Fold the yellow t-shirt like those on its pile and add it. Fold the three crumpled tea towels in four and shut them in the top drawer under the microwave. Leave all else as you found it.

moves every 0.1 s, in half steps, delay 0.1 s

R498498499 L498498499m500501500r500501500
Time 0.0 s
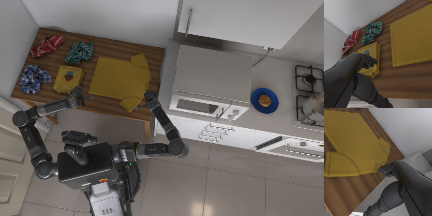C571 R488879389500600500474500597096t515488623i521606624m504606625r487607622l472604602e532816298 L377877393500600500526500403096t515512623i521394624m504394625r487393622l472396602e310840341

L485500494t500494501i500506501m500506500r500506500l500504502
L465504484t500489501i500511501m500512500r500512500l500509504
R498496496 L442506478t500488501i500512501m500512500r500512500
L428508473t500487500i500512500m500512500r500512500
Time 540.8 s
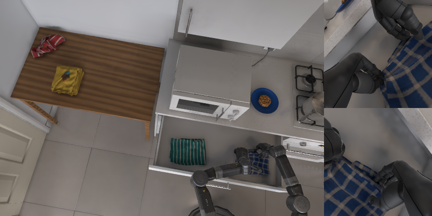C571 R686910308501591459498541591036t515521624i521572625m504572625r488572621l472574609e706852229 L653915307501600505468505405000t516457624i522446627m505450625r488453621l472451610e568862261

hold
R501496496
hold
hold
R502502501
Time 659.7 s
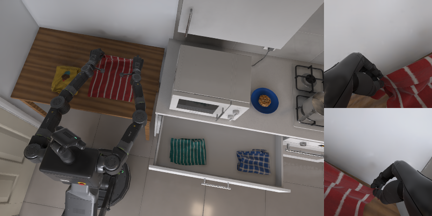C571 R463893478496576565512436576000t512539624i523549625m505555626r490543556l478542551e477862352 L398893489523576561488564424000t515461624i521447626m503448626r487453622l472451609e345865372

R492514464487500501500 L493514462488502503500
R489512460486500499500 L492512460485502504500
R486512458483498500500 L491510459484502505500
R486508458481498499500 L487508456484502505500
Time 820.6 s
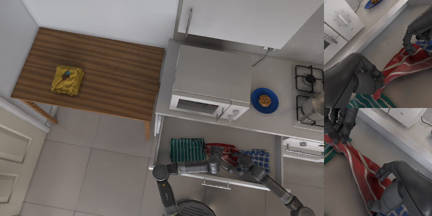C571 R639901295477597497488500599057t515511624i523583625m506583625r490541566l479539559e708848214 L604889303509600501458505409000t516461625i522449626m505452625r487453621l472451609e512856269

R502490497500498507500 L500482507503498500500
R504492498 L501486506
R501494498 L500490503502500501500
L498496499502500501500
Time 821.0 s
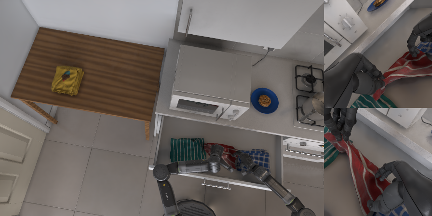C571 R640899294473596497487500599057t515511624i523583625m506583625r490541566l479539559e709849213 L604885305509600503459507409000t516461625i522449626m505452625r487453621l472451609e512855269

hold
hold
hold
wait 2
R495498496500504503500t500498500i500501500m500502500e500494500
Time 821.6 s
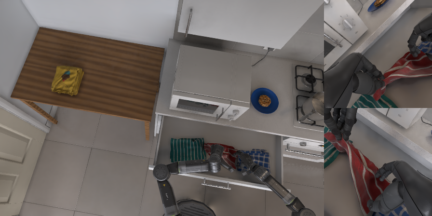C571 R640899294473596497487500599057t515511624i523583625m506583625r490541566l479539559e709848213 L604885305509600504459507409000t516461625i522449626m505452625r487453621l472451609e512855269

R490498493502508504500t500496500i500503500m500504500
R487500491503514502500
R487502491505518504500
R484504491505520506500
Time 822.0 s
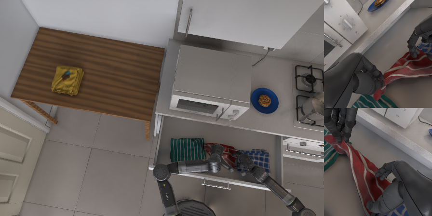C571 R638899294471596499493498600062t515508624i523586625m506586625r490541566l479539559e709848212 L604885305509600503459507409000t516461625i522449626m505452625r487453621l472451609e512855269

R483504493505520506500
R485506494506522505500
R484510495506522505500
R484516498505520506500
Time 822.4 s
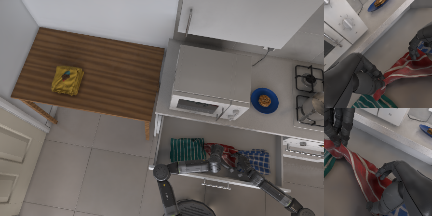C571 R635900293468594508507494600064t515507624i523586625m506586625r490541566l479539559e709850213 L604885305509600504459507409000t516461625i522449626m505452625r487453621l472451609e512855269

R484518501504516505500
R488524503505512504500
R489526505505510504500
R492528504505508504500e491520509
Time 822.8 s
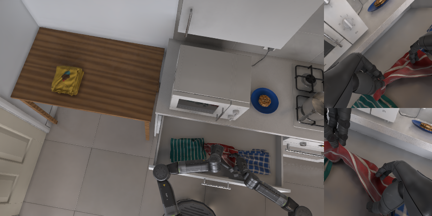C571 R632904293466593515520491598064t515507624i523586625m506586625r490541566l479539559e707855214 L604885305509600504459507409000t516461625i522449626m505452625r487453621l472451609e512855269

R492522504503508502500
R496510502
hold
hold
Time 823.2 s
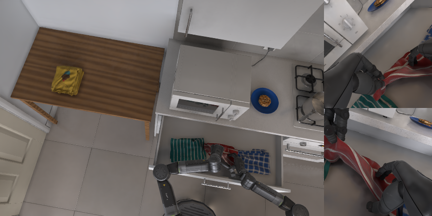C571 R630909295465592519525490596064t515507624i523586625m506586625r490541566l479539559e706858216 L604885305509600503459507409000t516461625i522449626m505452625r487453621l472451609e512855269

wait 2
Rt500502500i500499500m500499500
Rt500506500i500495500m500495500
hold
Rt500505500i500495500m500495500
Rt500504500i500495500m500495500
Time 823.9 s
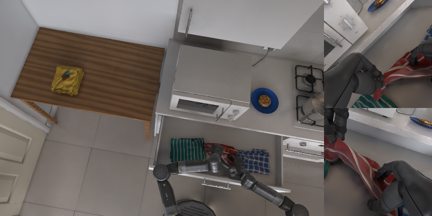C571 R631909295465592519525490596054t515512624i523582625m506582625r490541566l479539559e706858216 L604885305509600503459507409000t516461625i522449626m505452625r487453621l472451609e512855269

Rt500504500i500495500m500495500
Rt500504500i500495500m500495500
Rt500504500i500495500m500495500
Rt499504500i500495500m500495500
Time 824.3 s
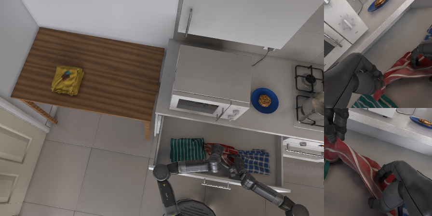C571 R631909295465592519525490596044t516517624i523576625m506576625r490541566l479539559e706858216 L604885305509600503459507409000t516461625i522449626m505452625r487453621l472451609e512855269

Rt499504500i500496500m500495500
Rt500504500i500496500m500495500
Rt500504500i500496500m500495500
Rt500504500i500496500m500495500
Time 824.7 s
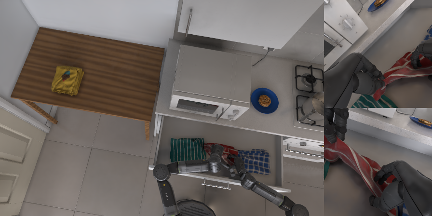C571 R631909295465592519525490596033t515522624i523570625m506570625r490541566l479539559e706858216 L604885305509600503459507409000t516461625i522449626m505452625r487453621l472451609e512855269

Rt500504500i500496500m500495500
Rt500504500i500496500m500495500
Rt500504500i500496500m500495500
Rt500504500i500495500m500495500
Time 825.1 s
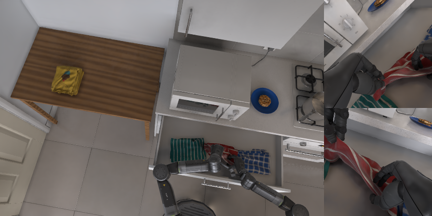C571 R631909295465592519525490596023t515526624i523565625m506563625r490541566l479539559e706858216 L604885305509600503459507409000t516461625i522449626m505452625r487453621l472451609e512855269

Rt500505500i500495500m500495500
Rt500505500i500495500m500495500
Rt500505500i500495500m500495500
Rt500505500i500495500m500495500
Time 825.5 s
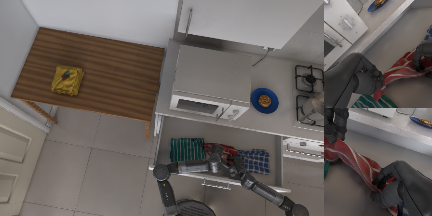C571 R631909295465592519525490596011t515532624i523559625m506557626r490541566l479539559e706858216 L604885305509600503459507409000t516461625i522449626m505452625r487453621l472451609e512855269

Rt500505500i500495500m500495500
Rt500505500i500495500m500494500
Rt500505500i500494500m500494500
Rt500506499i500494499m500494499
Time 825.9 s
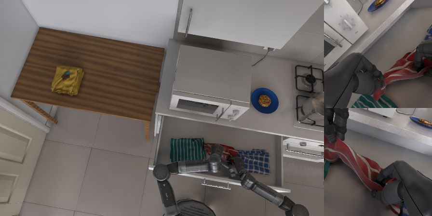C571 R631909295465592519525490596002t515536625i524554626m506552626r490541566l479539559e706858216 L604885305509600503459507409000t516461625i522449626m505452625r487453621l472451609e512855269

Rt500508499i500493498
Rt501513496i498493498m499493496r500500499
Rt503527489i496487495m498486492r500500497l500500498
Rt505539480i493481491m497479487
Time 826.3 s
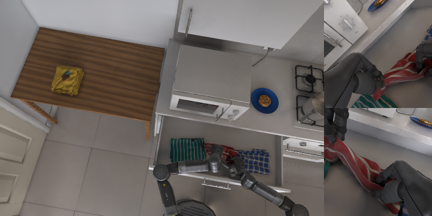C571 R631909295465592519525490596000t515536626i524551626m506551627r490541566l479539559e706858216 L604885305509600503459507409000t516461625i522449626m505452625r487453621l472451609e512855269

Rt505542478i494480490m497479486r500500497l501500497
Rr500500497
Rm496478486r500500497l501501498
Ri494480490r500500497l500500498
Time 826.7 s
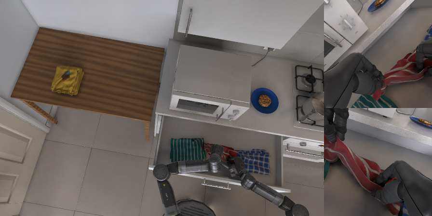C571 R631909295465592519525490596000t515536625i523551626m507551627r490540562l479540556e706858216 L604885305509600503459507409000t516461625i522449626m505452625r487453621l472451609e512855269

Rr500500497l500500498
Rl500500498
Rr500501497l500501498
Rl500501498
Rl500501498
R500496497r500501499
Rl500501499
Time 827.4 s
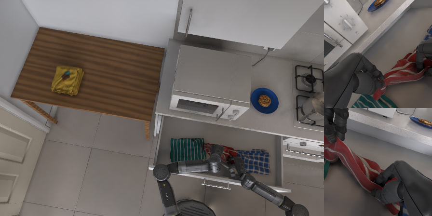C571 R631909295465592519525490596000t515536625i524551626m507551627r490541557l478541552e706858216 L604885305509600503459507409000t516461625i522449626m505452625r487453621l472451609e512855269

Rr499501499
Rr499501499
hold
hold
hold
Rr500501500
hold
R500496497
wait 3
R501490498500496497500 L498496499
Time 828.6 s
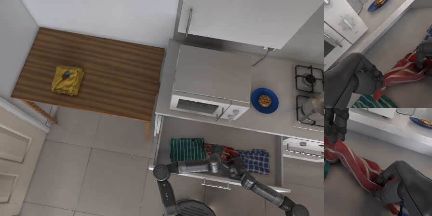C571 R631909294465592519525490596000t515536625i524551626m507551627r490543556l478542551e706858216 L604885305509600503459507409000t516461625i522449626m505452625r487453621l472451609e512855269

R501482498498492496500 L498492499498500499500
R504474498498488493500 L498488496e498488499
R505472496496488492500 L496486495498500499500
R507466498497486490500 L498484493497500500500
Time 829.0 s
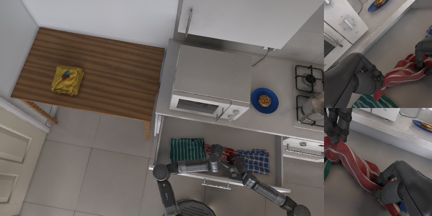C571 R631905294468593515518491598000t515536625i524551626m507551627r490543556l478542551e706855216 L604884305509600503459506409000t516461625i522449626m505452625r487453621l472451609e512854269

R505462496495482489500 L498484493
R504458498495480489500 L498480493498500499500
R505456496495480489500 L497480490497500498500
R505454496494482488500 L495478489496500499500
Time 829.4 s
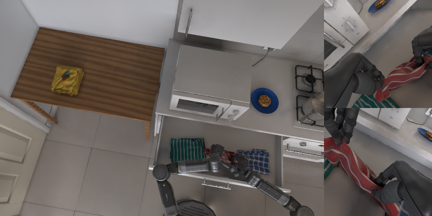C571 R633898294473596508506493600000t515537625i524551626m507551627r490543556l478542551e707849215 L604881304510600501459505409000t516461625i522449626m505452625r487453621l472451609e512852269

R505450496492486487500 L494476488494500501500
R504448495493488485500e487454508 L494474488494500501500
R505450494495488486500 L495474486494500501500
R503450492495490486500 L495472486494500501500
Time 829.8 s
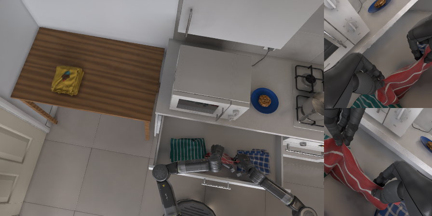C571 R634889293482598502495497600000t515537625i524551626m507551627r490543556l478542551e706841216 L603877301510599497459501409000t516461625i522449626m505452625r487453621l472451609e512850269

R502452494495490486500 L496472485493500500500
R502452494495492486500 L496472485494500501500
R502454494494492488500 L495474484494500501500
R500458493495492489500 L496476485494500501500
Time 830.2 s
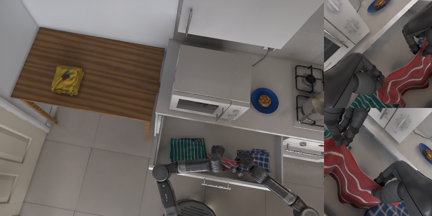C571 R635879292491600497488502599000t515537625i524551626m507551627r490543556l478542551e703834216 L602871299509599493459497409000t516461625i522449626m505452625r487453621l472451609e512847269

R500460493495492489500 L496478485494500501500
R501468496496494492500 L497480488
R501472496498496493500 L495482489497500500500
R501484496498498496500
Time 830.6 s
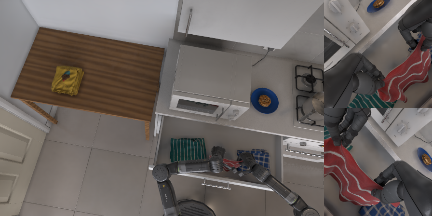C571 R636872291498600494484506598000t515537625i524551626m507551627r490543556l478542551e701829217 L601867296509599490459494409000t516461625i522449626m505452625r487453621l472451609e512845269

R500492497
L501498498
hold
hold
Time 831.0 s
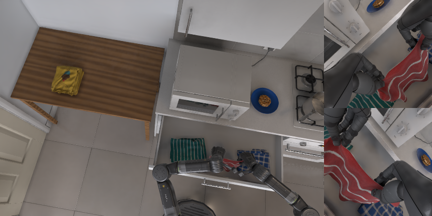C571 R636871290499600493483507598000t515537625i524551626m507551627r490543556l478542551e700828218 L601867296509599489459493409000t516461625i522449626m505452625r487453621l472451609e512844269

hold
hold
hold
hold
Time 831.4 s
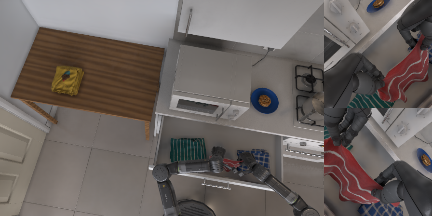C571 R636871290499600493483507598000t515537625i524551626m507551627r490543556l478542551e700828218 L601867296509599489459493409000t516461625i522449626m505452625r487453621l472451609e513844269

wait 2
R498504489499502502500 L497504488498500499500
R497512478496502502500e505496494 L494510478496500499500
R496516475495502504500e508502493 L492516474494498501500
R495516476495504504500 L492516477494498501500
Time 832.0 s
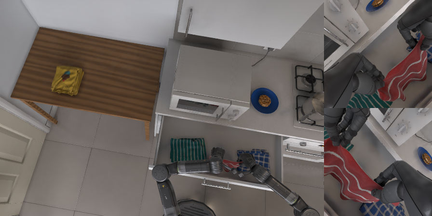C571 R636873288498600492484508598000t515537625i524551626m507551627r490543556l478542551e701828217 L601868294509599487459492409000t516461625i522449626m505451625r487453621l472451609e512845269

R497520483493504502500 L493520482494498501500
R500520490493504502500 L496520492494498498500e492506497
R500522500493504502500 L497522500494498498500
R501524508495504504500 L500524510493496500500
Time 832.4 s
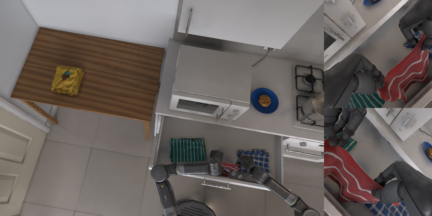C571 R635877285496599488486512598000t515537625i524551626m507551627r490543556l478542551e702829216 L599872290509598484460489409000t516461625i522449626m505451625r487453621l472451609e510847269

R503526520496502502500 L503526520494496501500
R506526526494502501500 L506526526494498501500
R503526530493502502500 L505526531494498501500
R503526530493504502500 L504526532494496501500
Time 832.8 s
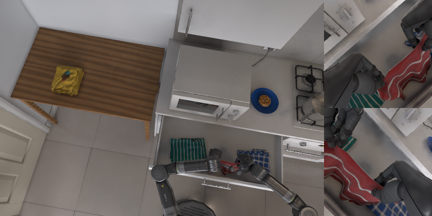C571 R636882289494598484488515598000t515537625i524551626m507551627r490543556l478542551e701833219 L600878294510597479462484409000t516461625i522449626m505451625r487453621l472451609e511850269

R504524528 L504526532496496499500
R506524526497502500500 L503526530
R506522526497500500500 L503526530497500500500
R503522527 L505524531497500500500
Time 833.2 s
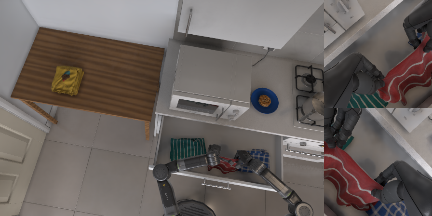C571 R636888295492598480490519598000t515537625i524551626m507551627r490543556l478542551e698836223 L601884301510597476464481409000t516461625i522449626m505451625r487453621l472451609e513853269

R503522527499500502500 L505524531497500500500
R504522525497500500500 L505526531
R504522525e480508517 L503526530498500499500
R502522524 L504526528
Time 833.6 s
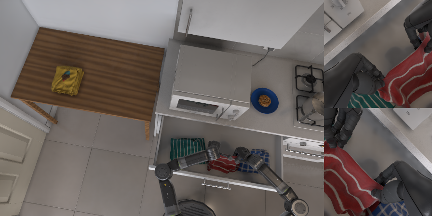C571 R637893301492597478490521597000t515537625i524551626m507551627r490543556l478542551e695840226 L602889308510596474464479409000t516461625i522449626m505451625r487453621l472451609e516855270

R503524522 L503526527
R505524521 L504528525502500501500
R505524521503500500500 L504528525
R502524521 L503528522503500500500
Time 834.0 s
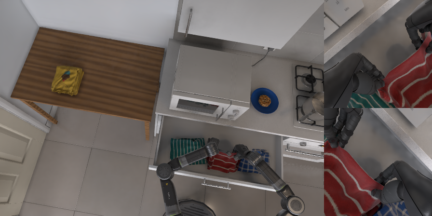C571 R638898306492597477490522597000t515537625i524551626m507551627r490543556l478542551e691842229 L603895314510596473464478409000t516461625i522449626m505451625r487453621l472451609e518858270

R501524518 L503528522
R503522517503500500500 L503528520503500500500
R503522517 L503526520503500500500
R504522515504500501500 L503526517504500501500e509508501
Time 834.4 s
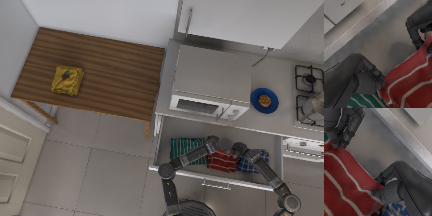C571 R639904310492597479490520597000t515537625i524551626m507551627r490543556l478542551e689845231 L604902319510596474464480409000t516461625i522449626m505451625r487453621l472451609e521861271

R502522514506500499500 L503524517506498499500e507506500
R502522511 L502524514506498499500
R502518511504500501500 L501522513504500498500
R501518508504500501500 L502522511503500500500
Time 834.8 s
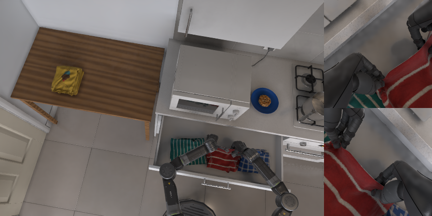C571 R639909314492598481490518598000t515537625i524551626m507551627r490543556l478542551e687848232 L604907323510597477464482408000t516461625i522449626m505451625r487453621l472451609e522863271

R503516510 L502520511503500500500
R501514508503500500500 L503518510504500501500
R499508504 L499510504
R498502499 L500502500
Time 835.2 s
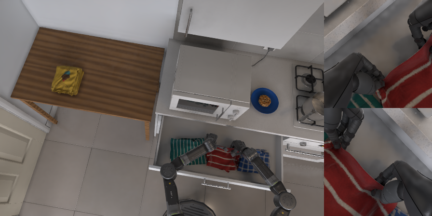C571 R640913316492598483490516598000t515537625i524551626m507551627r490543556l478542551e687851233 L604912326510597479464484408000t516461625i522449626m505451625r487453621l472451609e523865270

hold
hold
R502498501501500498500t505540479 L500498500501500498500t504461479i496524488m500509495
R500498503503500500500t503528487i497490495m498489492r500499502l500499501 L502498501t503474488i498513494m500500498r499492502l498493501
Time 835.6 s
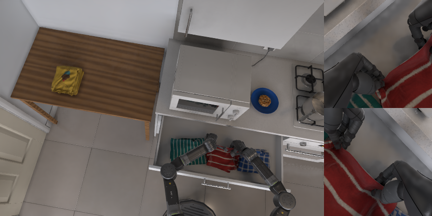C571 R639913317492598484490515598000t515537625i524551626m507551627r490543556l478542551e686851233 L605913326510597480464485408000t516461625i522449626m504451625r487453621l472451609e523865270

R499498504503500500500t501501497i501513501m500512499r500499503l501499503 L500498503503500500500t500501497i499490501m500488500r499482502l497483502
R500498503503500500500t500481499i500520500m501527500r500498508l501497506 L500498503503500500500t499522500i500479501m500472502r499476501l500472500
R501496506503500500500t500476500i500523500m502524499r500498507l501498507 L499498504503500500500t500527500i499475499m501476501r500478499
R501496506503500500500t500478501i499518499m502517499 L499498504503500500500i499481498r502487499
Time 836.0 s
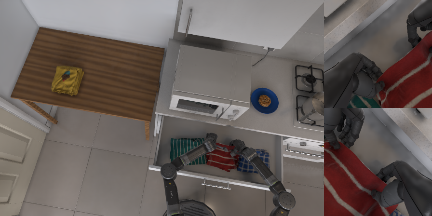C571 R640913318493599486490513599022t515529624i524565626m505568627r490541562l479539556e686852233 L605913327511598481464487408021t515470624i522435627m503433626r486433623l471429611e523866270

R499496504503500500500t500491500i499509499m501506499r500499503l500500502 L502498504503500500500t500509500i499492499m501493500r501492499l501494499
R500498503503500500500t500499500m501502500l500500501 L500498503503500500500
R500498503503500500500r500500501 L500498503503500500500
R500498503503500500500 L500496503503500500500
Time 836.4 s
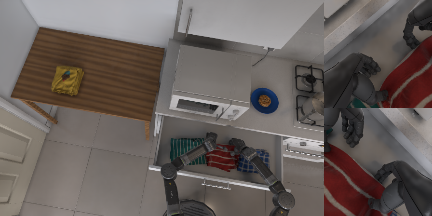C571 R640913319493599488490512599047t515515624i523578625m507578625r490540566l478539559e686852233 L605913328511598483464488408048t515485624i521422626m504422626r487422622l472420609e524866270

R499498504503500500500 L502498504503500500500
R502498504503500500500 L500498503503500500500
R502498504503500500500 L500498503503500500500
R502496504504500501500 L500498503503500500500
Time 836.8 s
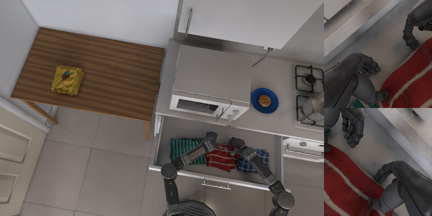C571 R640913321493599489490510599047t515516624i523578625m507578625r490540566l478539559e685852233 L605913329512598485464490407048t515485624i521422626m504422626r487421622l472420609e524866270

R501496506 L500498503504500501500
R502496504503500500500 L500498503
R500498503503500500500 L500496503503500500500
R500498503504500498500 L502496504504500498500
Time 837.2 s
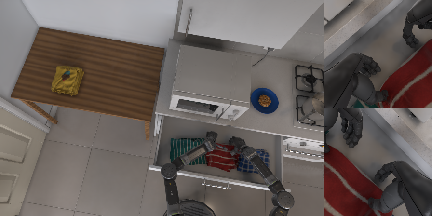C571 R640913322493599491490508599047t515516624i523578625m507578625r490540566l478539559e685853233 L605913330511599487464492407048t515485624i521422626m504422626r487421622l472420609e524866270

hold
hold
hold
R500482497e499488502 L498482496
